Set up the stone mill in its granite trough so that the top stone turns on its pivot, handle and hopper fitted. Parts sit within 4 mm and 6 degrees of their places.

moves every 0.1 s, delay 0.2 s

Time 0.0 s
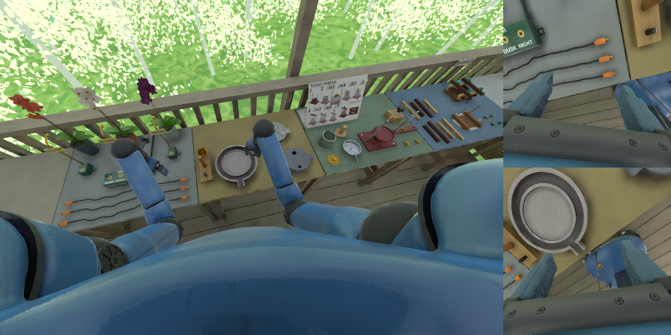C563 R510679356494599511596509472094e543647281 L390679336492599514596511476094e433649264

hold
B501498500
B505491501
B511482501
B517473502
B521465502
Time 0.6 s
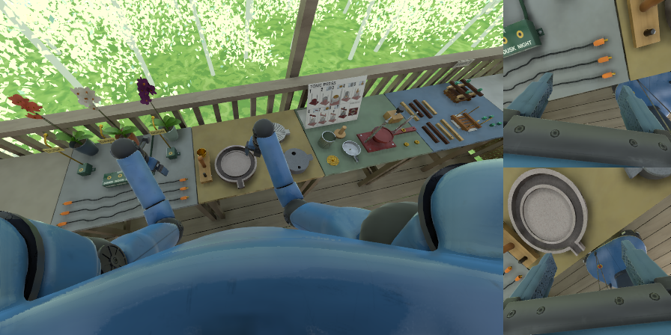C563 R510678357495599511596508472094e545648282 L390680337492599515597511476094e435649266

B525458503
B529452503
B531448503
B533446504
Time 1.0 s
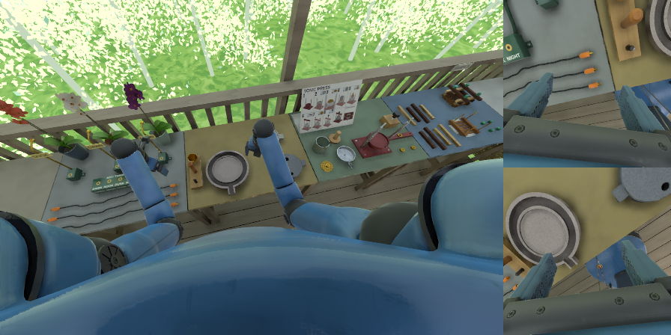C563 R510679356494599511596509472094e543647281 L390679336492599514596511476094e433649264

B534444504
B534444504
B534444504
B532447504
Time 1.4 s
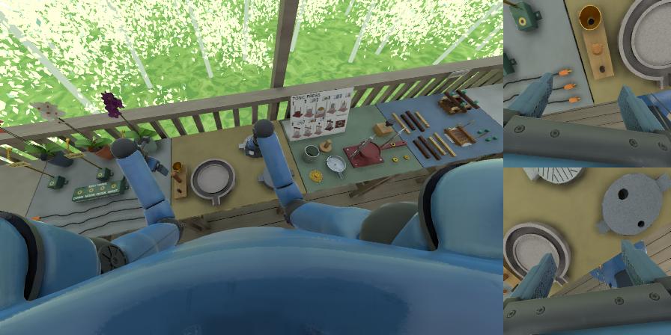C563 R510679356494599511596509472094e543648281 L390679336492599514596511476094e434649264

B530451503
B526456502
B523462502
B518469502
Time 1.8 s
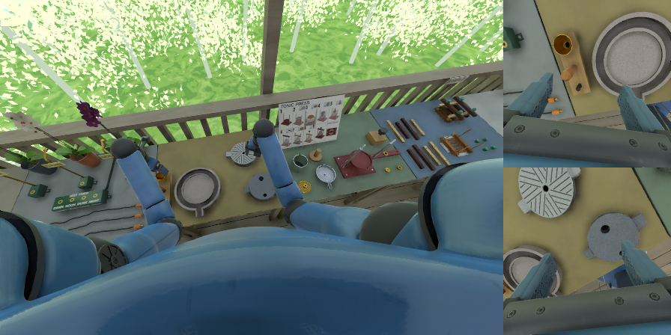C563 R509679356494599511596509472094e542647280 L389679336492599514596512476094e432649263

L498500498 B514478502
B509486501
hold
hold
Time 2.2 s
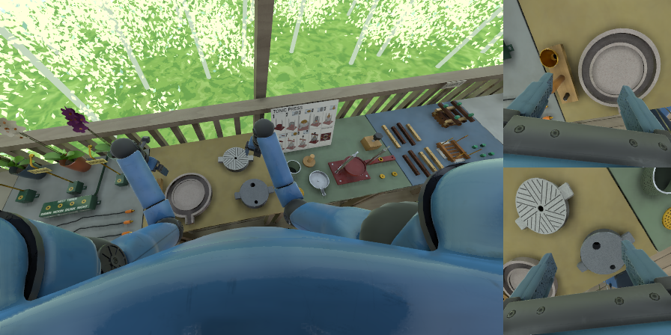C563 R509679356494599511596509472094e541647280 L389679336491599514596512476094e432649263

hold
hold
hold
hold
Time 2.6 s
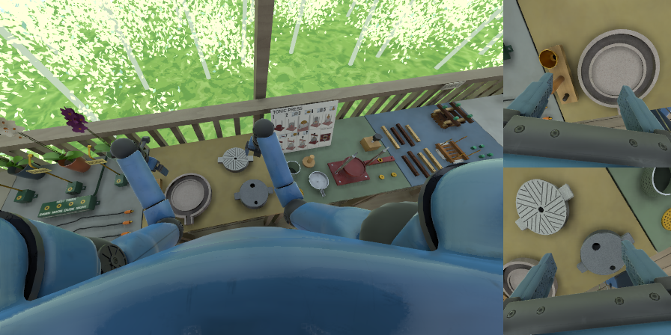C563 R510679357494599511596509472094e544648281 L390679337492599514596511476094e434649265

hold
hold
hold
hold
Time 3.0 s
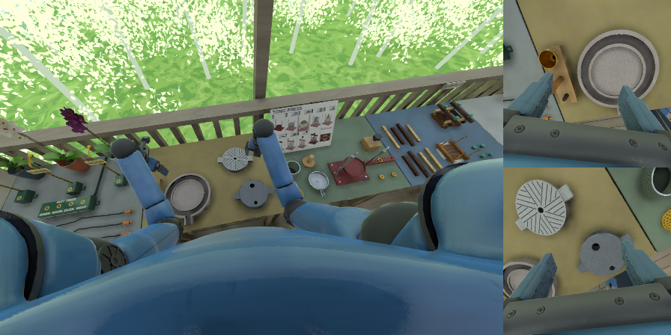C563 R509679356494599511596509472094e542647280 L389679336492599514596512476094e433649263

R499500500500505501464 L501500500500501500464
R500501503499511501500 L504501503500502500500
R500502505498517502500 L506501505499503500500
R499503506498523503500 L507501506499504500500
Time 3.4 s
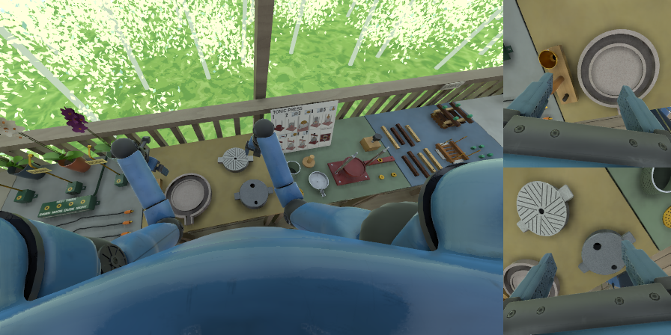C563 R510679357494599511593509465087e543647282 L391680337492599514596511475094e434649264

R498504508498529504500 L509502507499505499500
R497504508497533504500 L512503508499507499500
R496503508496535504500 L514503510499509499500
R497504508496535504500 L516504512499510499500
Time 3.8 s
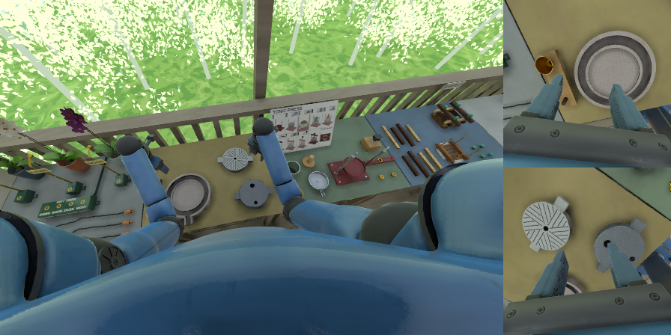C563 R509681360493599509570512429058e542646284 L394681340494599513594510467058e434648266

R498504509497535504500 L518505514498510499500
R498504509497536504500 L520505516498511499500
R497504509496536504500 L520504516499512499500
R497504509496535504500 L520504515499512499500
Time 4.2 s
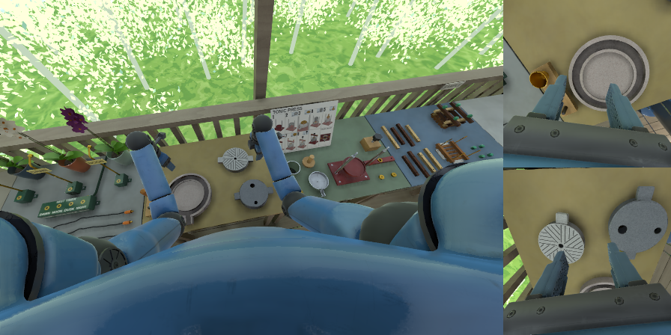C563 R507683364492599508523510403058e541645287 L402683346497599511588508452058e435647270

R497504508496535504500 L520504515499512499500
R498504508496535503500 L520505515499512499500
R498504509496535503500 L519505515499511498500
R497504509495535503500 L520505515499511498500
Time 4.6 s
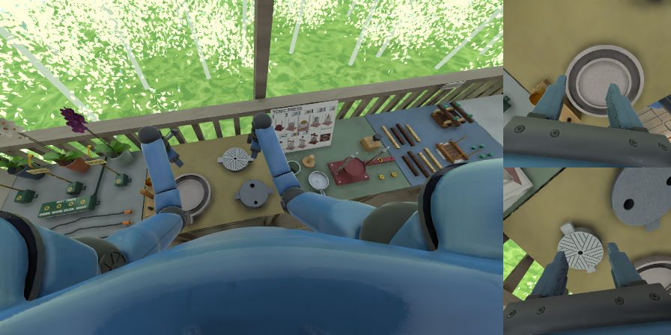C563 R506685368490599506470503405058e540643291 L411685353500600509577506437058e436645274

R497504508495535503500 L520505515499512499500
R497504508495536503500 L520504516500512499500
R498504508495536503500 L519504515500512498500
R498504509495535503500 L520504515500512498500
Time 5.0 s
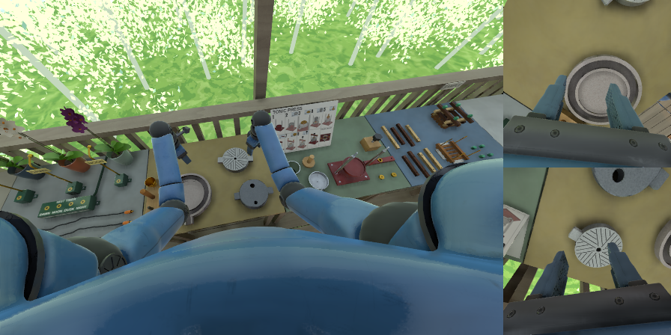C563 R505687371489599504425494434058e539641295 L419687360504600508565503424058e437643280

R497504509495535502500 L520504515500511498500
R497504508495535502500 L520504515500511498500
R497504508495535502500 L520505515500512498500
R498504508495535502500 L519505515500512498500
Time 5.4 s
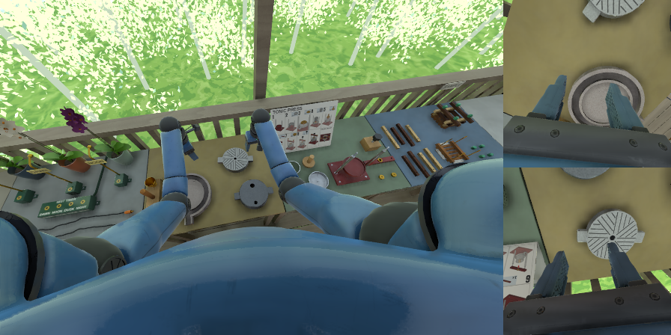C563 R504689375487599503402488482058e538638299 L428689367508600506551501414058e439640285

R498503509495535502500 L520504515500512498500
R498504509494535502500 L520504515500512498500
R497505509494535502500 L520504515501511498500
R497504509494535502500 L519504515501511498500
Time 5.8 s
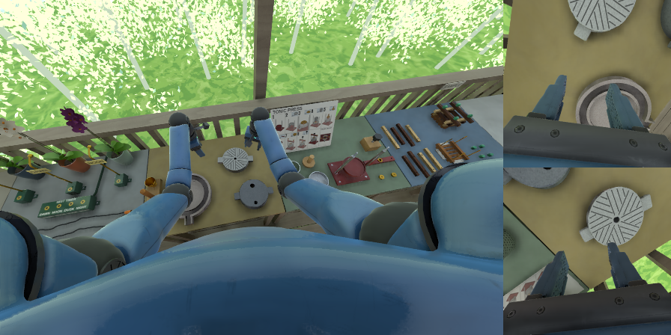C563 R503691379486599502407486535058e537635303 L437692373512599504534499406058e441636292

R497504508494535501500 L518504515500511498500
R497503508494535501500 L517504513500510498500
R497504508494535501500 L515503511501509498500
R498504508494535501500 L513503509501508498500
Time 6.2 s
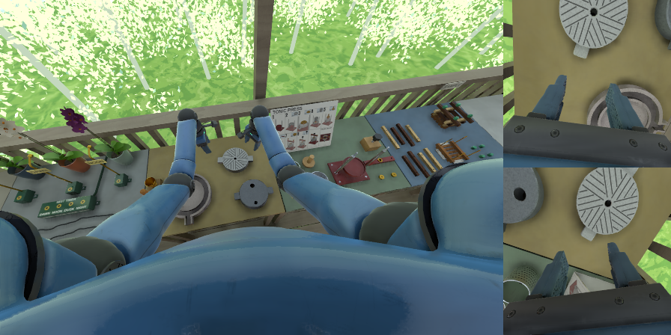C563 R501693383484599500439490578058e536632307 L445694380515599502518499402058e443631299

R498503507494531501500 L510502507501506499500
R498502506495526501500 L507501505501504499500
R498502505496520501500 L505500504500503499500
R499501503498513500500 L504500503500502500500
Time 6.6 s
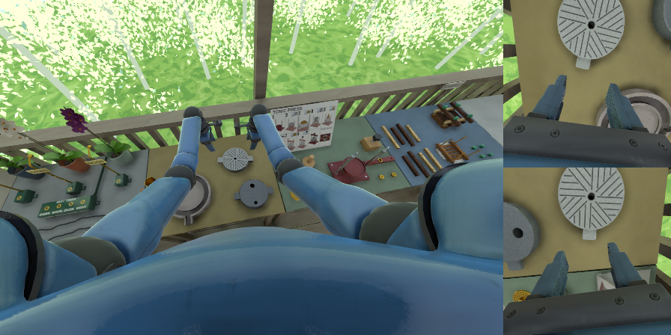C563 R500695386483599499481498598058e535628311 L449695383517598501508500400058e444627303

R500500501499507500500 L502500502
hold
hold
hold
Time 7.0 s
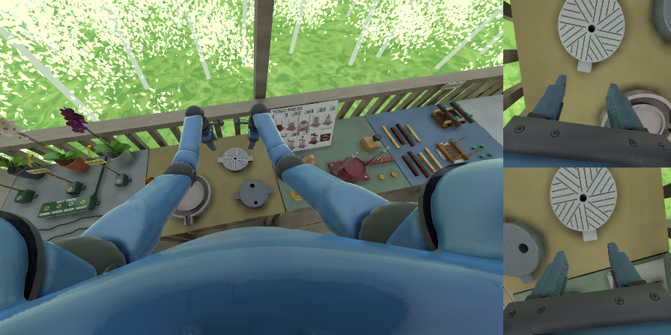C563 R500695387482598499494500600058e535627312 L450695384517598501507500400058e444626305

R500500500
R500502500 L500501500
R500506500e500506501 L500506500e500506500
R500512500e500514500 L500513500e500514500
R500519500e500519500 L500519499e500520500
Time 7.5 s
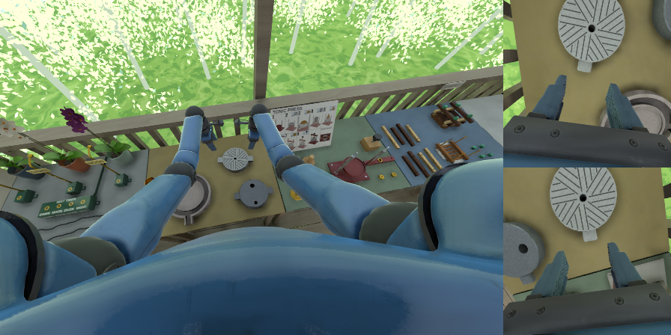C563 R500695387482598499494500600058e535627313 L450695384517598501507500400058e444626305

R500524500e500519501 L500523500e500520501
R500525500e500519501 L500525500e500519501
R500521500e500519500 L500522500e500519501
R500519500e500520500 L500519500e500520500
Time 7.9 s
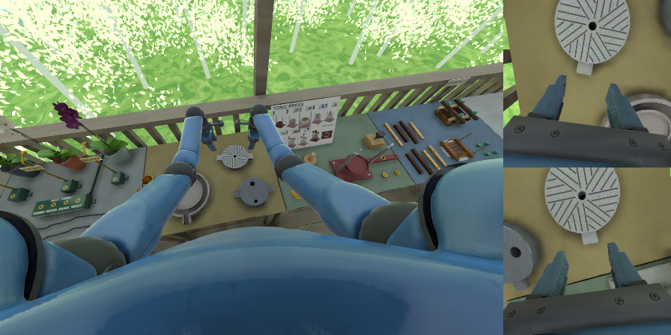C563 R500697387482598499494500600058e535627313 L450697384517598501507500400058e444626305

R500519499e500521500 L500519500e500520500
R500519499e500520500 L500519499e500520500
R500518500e500519500 L500518500e500520500
R500519500e500520500 L500519500e500520500
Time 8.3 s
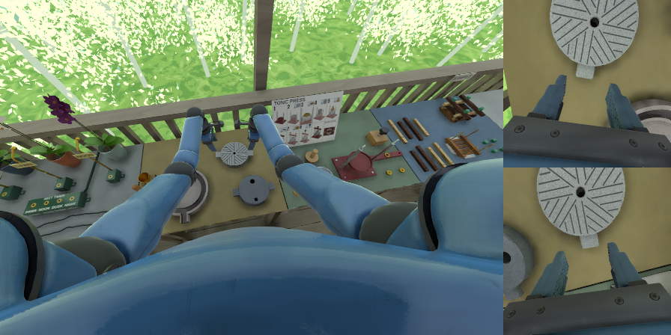C563 R500697387482598499494500600058e535627313 L450697384517598501507500400058e444626305

R500520500e500520500 L500520500e500520500
R500519500e500520500 L500519500e500520500
R500519500e500520500 L500519500e500521500
R500518500e500521500 L500518499e500521499
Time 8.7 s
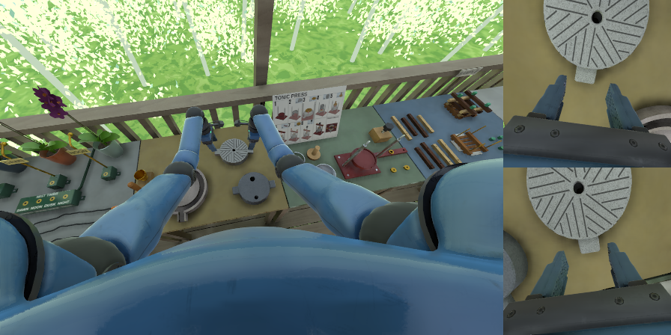C563 R500697387482598499494500600058e535627313 L450697384517598501507500400058e444625305

R500514500e500521499 L500514499e500522499
R500507499e500515499 L500507500e500515499
hold
hold
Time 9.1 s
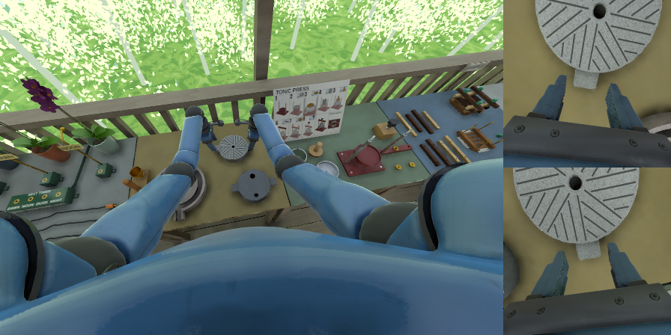C563 R500695387482598499494500600058e535627312 L450695384517598501507500400058e444626304

hold
hold
hold
R501506501 L501506500
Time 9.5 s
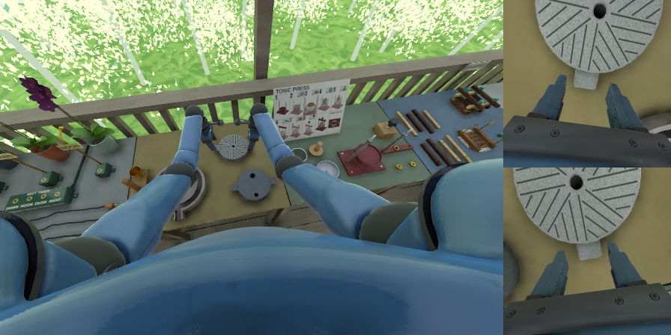C563 R500695387482598499494500600058e535627313 L450695384517598501507500400058e444626305

R502513501 L502513500500501500500
R502520501 L502519501
R502523501 L501523501
R501521501 L500520501
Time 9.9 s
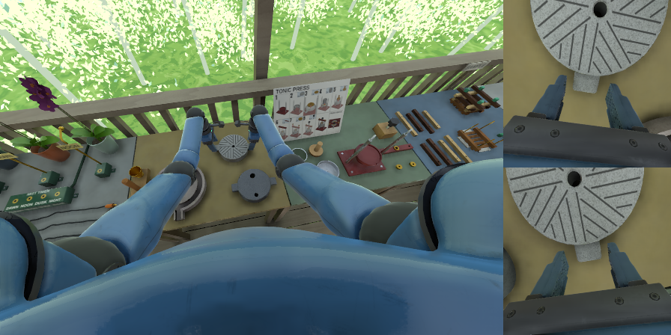C563 R500700388482598499494500600058e535625314 L451700385517598501506500400058e445624306

R500514501 L500514500
R500507499 L500506500
L500502499
hold
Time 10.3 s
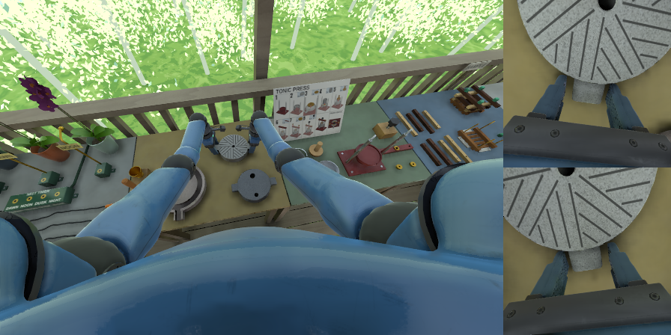C563 R501707388482598499494500600058e534622316 L451707384517598501506500400058e445621309

hold
R500500500500499500460 L500500500500500500460
R500500500500499500460 L500500500500500500460
R500499500500500500460 L500499500500500500460
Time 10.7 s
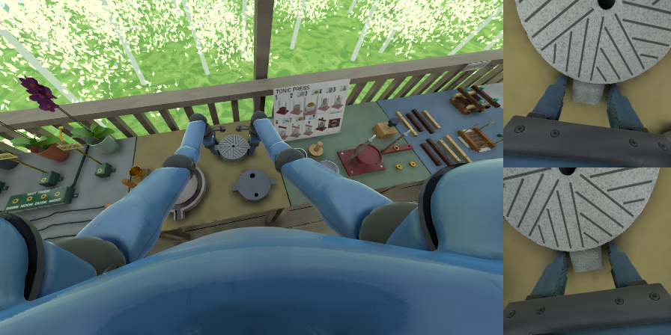C563 R501707388482598499493500600058e534623317 L451707385517598501506500400058e444621309

R500499500500500500460
R500500500500500500460 L500500499500500500460
L500500500500500500490
R500499500 L500499500500500500490
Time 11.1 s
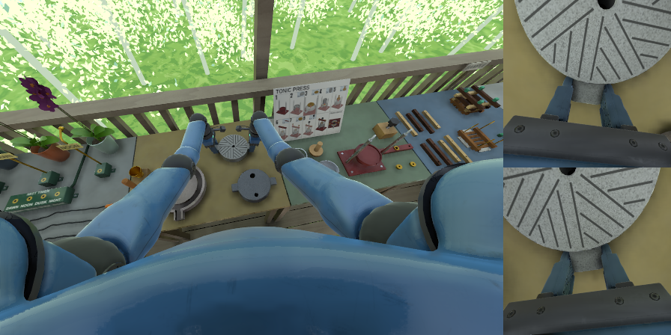C563 R501707388482598499493500600040e534622317 L451707385517598501506500400040e444621310

R500494500 L500495500500500500490
R500488500 L500489500
R500480500 L500480500
R498472498501500500500 L498472498
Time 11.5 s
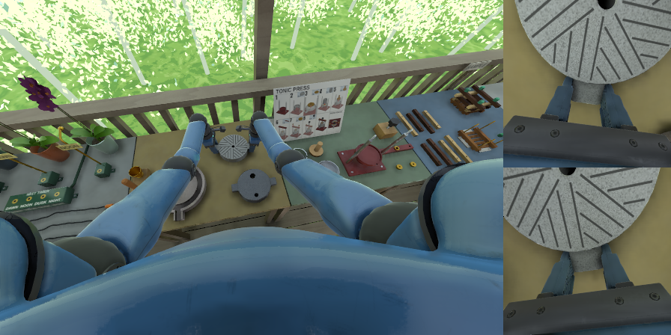C563 R501706386483598498493501600040e535624314 L451706383518598500506499400040e445623306

R491470490 L490467489501500500500
R481469482501499500500 L481469479501499500500
R473478474501498500500 L472479472
R467488470500498500500 L466489467500499500500
